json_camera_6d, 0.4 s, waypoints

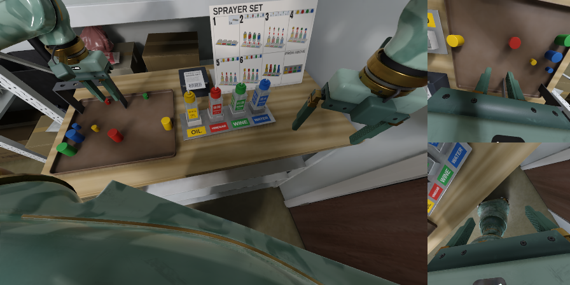R 243 -25 310, 0 51 86, 95 27 -16, 110. L -325 -142 439, 2 51 86, -100 9 -3, 33. Base. Head 18 60. Camera 457, 0 -50 -87
{"right": {"position": [0.243, -0.025, 0.310], "rotation": [0.308, -0.818, 0.485, 0.951, 0.266, -0.156], "gripper": 0.110}, "left": {"position": [-0.325, -0.142, 0.439], "rotation": [0.094, 0.858, -0.505, -0.995, 0.089, -0.033], "gripper": 0.033}, "base": [0.000, 0.000, 0.000], "head": [0.314, 1.046]}

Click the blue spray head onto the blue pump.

{"right": {"position": [0.244, -0.025, 0.310], "rotation": [0.308, -0.823, 0.477, 0.951, 0.267, -0.154], "gripper": 0.110}, "left": {"position": [-0.440, -0.119, 0.462], "rotation": [0.684, 0.629, -0.369, -0.729, 0.595, -0.338], "gripper": 0.033}, "base": [0.000, 0.000, -0.001], "head": [0.313, 1.046]}
